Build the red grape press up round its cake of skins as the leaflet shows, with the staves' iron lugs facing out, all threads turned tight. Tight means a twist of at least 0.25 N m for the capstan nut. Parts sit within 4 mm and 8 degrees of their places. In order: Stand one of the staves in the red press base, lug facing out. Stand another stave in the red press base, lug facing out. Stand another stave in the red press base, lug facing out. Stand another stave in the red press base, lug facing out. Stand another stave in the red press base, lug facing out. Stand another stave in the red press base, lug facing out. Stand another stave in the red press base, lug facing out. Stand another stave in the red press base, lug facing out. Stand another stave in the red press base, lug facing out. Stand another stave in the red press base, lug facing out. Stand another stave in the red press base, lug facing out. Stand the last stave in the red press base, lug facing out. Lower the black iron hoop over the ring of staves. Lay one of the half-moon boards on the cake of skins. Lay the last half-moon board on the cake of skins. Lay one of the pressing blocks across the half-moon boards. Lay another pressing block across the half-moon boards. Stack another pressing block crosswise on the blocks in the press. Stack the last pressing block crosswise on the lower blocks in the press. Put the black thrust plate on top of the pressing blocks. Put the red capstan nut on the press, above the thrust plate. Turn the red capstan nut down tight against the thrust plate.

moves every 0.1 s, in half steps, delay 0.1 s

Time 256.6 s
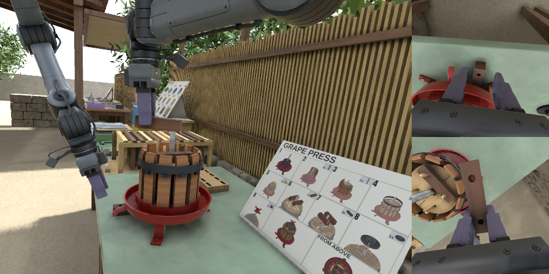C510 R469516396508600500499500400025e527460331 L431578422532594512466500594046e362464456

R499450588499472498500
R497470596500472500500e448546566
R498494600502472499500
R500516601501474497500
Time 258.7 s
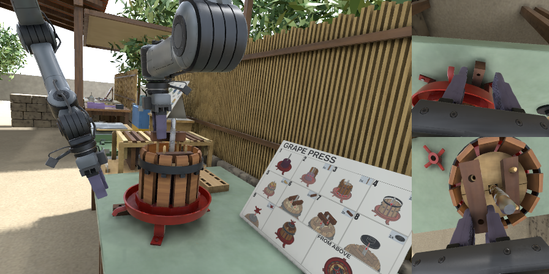C510 R470533432509599505546501411025e501477347 L431578422532594512466500594046e362464457

R502512499
R500512500
R500510500
R500510500
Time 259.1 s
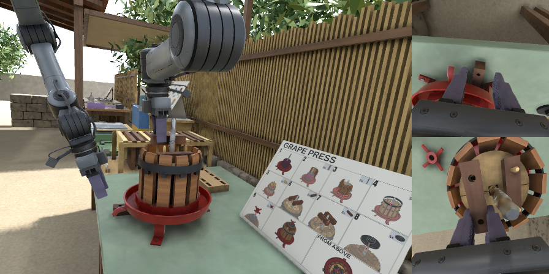C510 R470536432509599505546501411025e500477346 L431578422532594512466500594046e362464457

R500510500
R500510500
R500510500
R500510500
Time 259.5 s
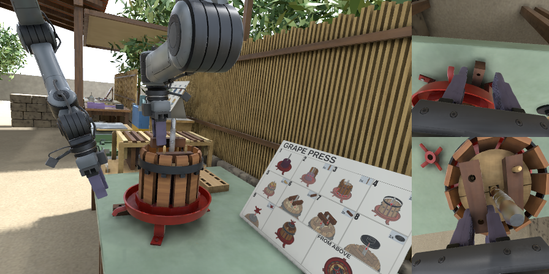C510 R470538432509599505546500411025e499477346 L431578422532594512466500594046e362464457

R500512500
R500512500
R498510501
R498510501
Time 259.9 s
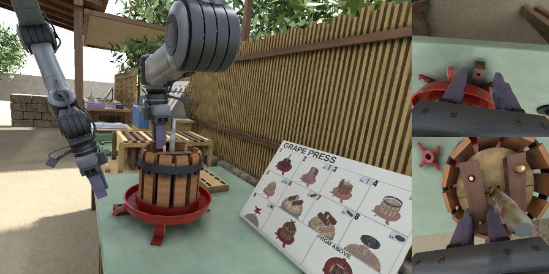C510 R470541432509599505546500411025e498477346 L431578422532594512466500594046e362464457

R500510500
R502510499
R500510500
R501512502
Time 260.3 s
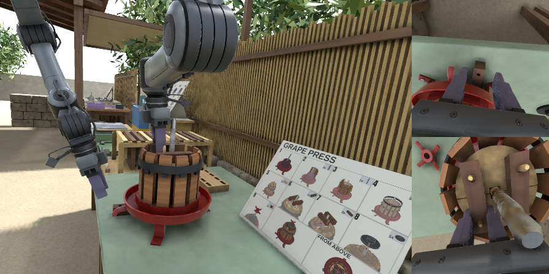C510 R470543432509599505546500411025e497477346 L431578422532594512466500594046e362464457

R501512502
R502510499
R500508500
R500506500
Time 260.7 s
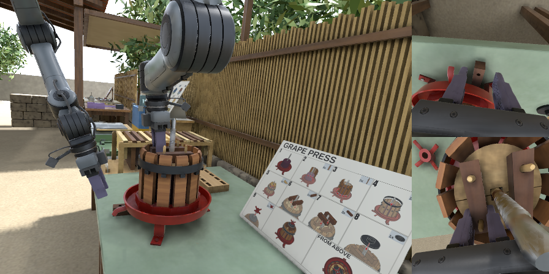C510 R470546432509599505546501411025e497477346 L431578422532594512466500594046e362464457

hold
R500500500
hold
hold
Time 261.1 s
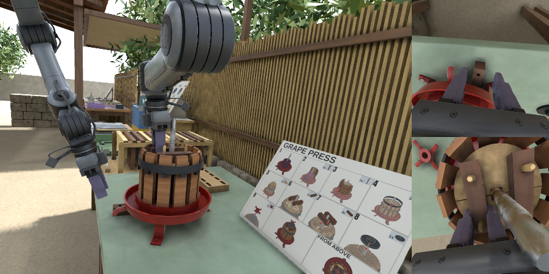C510 R470546432509599505546500411025e497477346 L431578422532594512466500594046e362464456

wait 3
R500500500500500500510
R500500500500500500509
hold
hold
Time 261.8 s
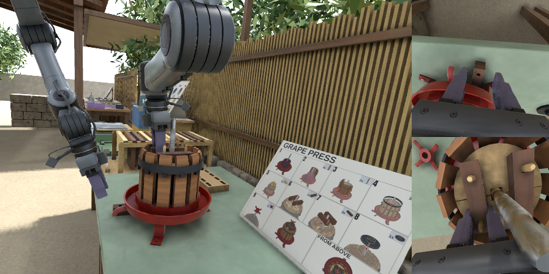C510 R470546432509599505546501411025e496477346 L431578422532594512466500594046e362464457

hold
hold
R499488498 L507502503
R498470497 L517506508
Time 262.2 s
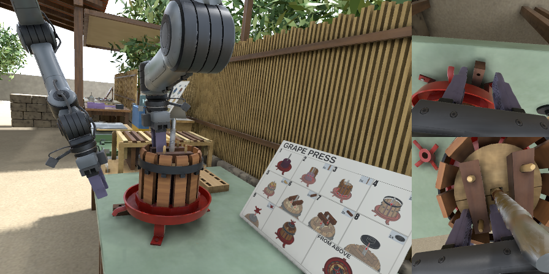C510 R470546432509599505546501411034e496477346 L431578422532594512466500594046e362464457

R501450504 L528518510
R503434515498500501500 L534534511
R517446532498500504500 L529546512
R537482555496500505500 L524552510500498500500
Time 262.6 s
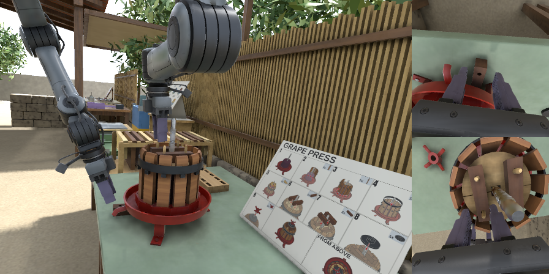C510 R471534434508600505546501411034e499477347 L438584424532594512466500594046e366466454

R559504559496500505500 L516546506
R578504544498500504500 L512532504e529510478
R588500520498500504500 L508518502
R593498502498500504500
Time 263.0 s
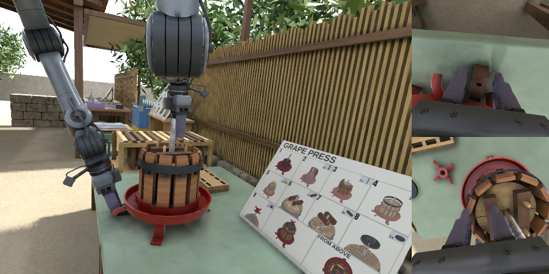C510 R485533445504600502546500411034e489479353 L441593426532594512466500594046e373470447

R587496483498500504500
R578496458498500504500
R562496449
R540498456498500501500
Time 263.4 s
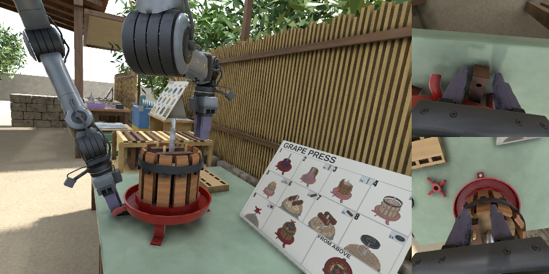C510 R503532439500600500546500411034e482479352 L441593426532594512466500594046e374470446

R522498476
R507498493
hold
hold
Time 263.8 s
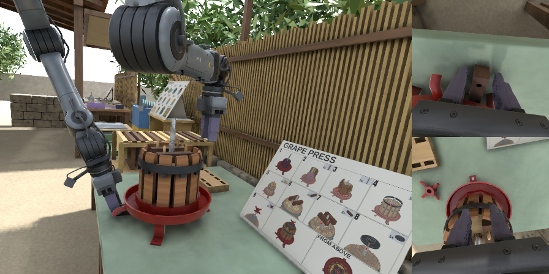C510 R508532434500600500546500411034e479479349 L441593426532594512466500594046e374470446

R500500500500500500512 L500502500500500500468
hold
hold
hold
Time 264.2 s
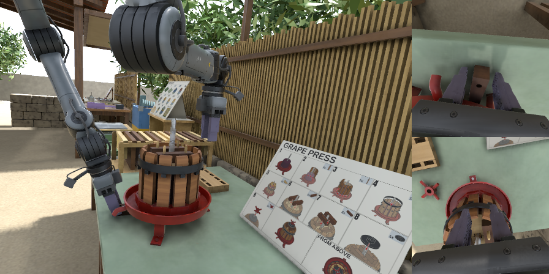C510 R508532434500600500546500411034e479479349 L441593426532594512466500594046e374470446

hold
hold
R502502496 L497498499
R516510484498498501500 L478498493
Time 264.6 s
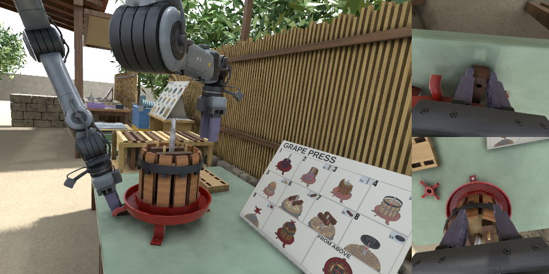C510 R508532434500600500546500411046e479479348 L441593426532594512466500594025e374470446

R532518472498496501500 L454498482
R549530450498492501500 L426496473
R562538434497490502500 L408490468500502500500e421498500
R559544422495488503500 L407478466501508502500e410492498
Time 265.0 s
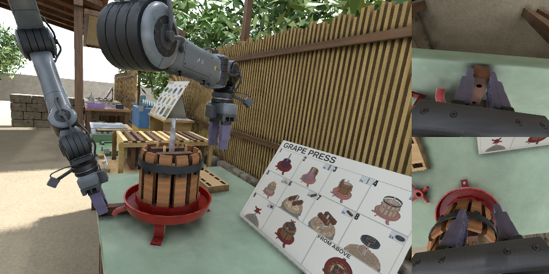C510 R516537426499600498550499413046e475478347 L429592421532594512466500594025e367470448

R549546414495486503500 L421462471501516502500e421482512
R541546410495486503500 L458434485501526504500e435468532
R535546409495486503500e478496496 L492406496500534507500
R531544409495486503500e492498496 L510394501500540507500
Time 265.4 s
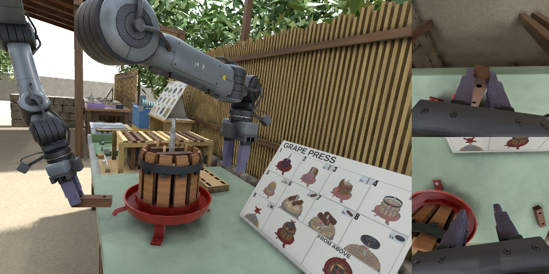C510 R526548407496600494559498419046e468477346 L415580416531595507481499598025e350466451

R526544406496486505500e506498487 L516394502499544506500
R524546402496484505500e519498475 L517394503499548506500
R522548403496484505500e533496463 L525396505499550506500
R519546403496486505500e540492452 L537400509498550504500
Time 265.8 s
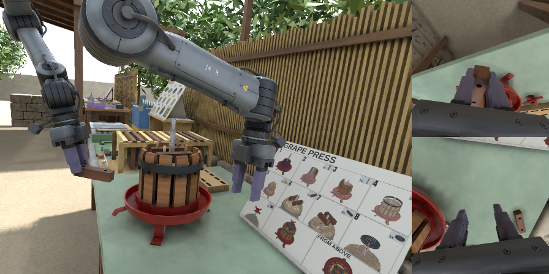C510 R532558385493599491568498426046e469477343 L418557416527596497515499599025e346454464

R515544403496486505500e546486443 L549406513498550501500
R506546402496486505500e544482437 L564418520498550501500
R502544402496486505500e545474431 L574432525498550501500
R489542404496488505500e534468432 L585446530497550499500
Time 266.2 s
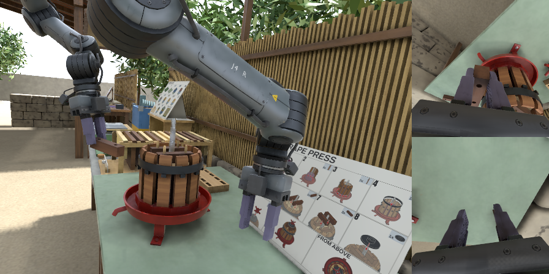C510 R534568364490599487575499434046e478474330 L430537420524596486551500586025e355445475

R476538407498490504500e529464432 L594458533496548498500
R475530427498492504500e520470451 L596466532496544498500
R485518452499494503500 L598470531495542496500
R492510481 L597482534497538495500
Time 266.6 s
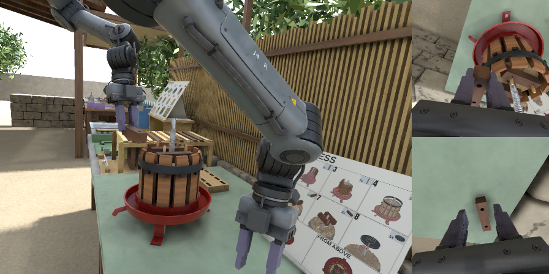C510 R531576346488598484580500440046e485467316 L450528426518595476578501563025e376438481

L590498534497532495500
L564514524497520495500
L537524516499508498500
L514518507
